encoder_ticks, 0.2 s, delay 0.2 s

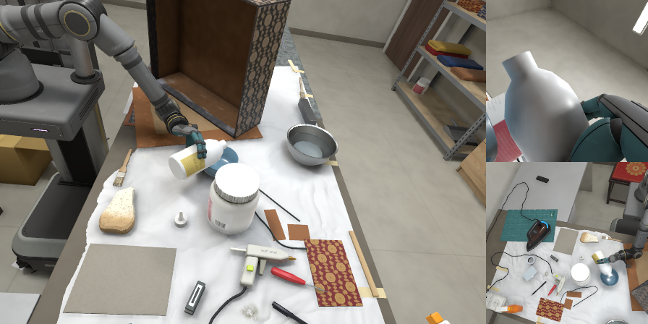R joints -89 64 0 84 63 -79 -41, 248 552 101, 80 28 -53, 40 41 82, 65, tips 14 1 105, 18 78 105, 3 79 105. Torso joints 519. Camera 802 583 651, -71 13 -70, 2 99 16
1031,2778,2053,3001,2765,1148,1586,65,14,1,105,18,78,105,3,79,105,519

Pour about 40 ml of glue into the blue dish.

1028,2778,2051,3001,2764,1146,1570,50,16,43,97,17,51,103,4,65,104,519
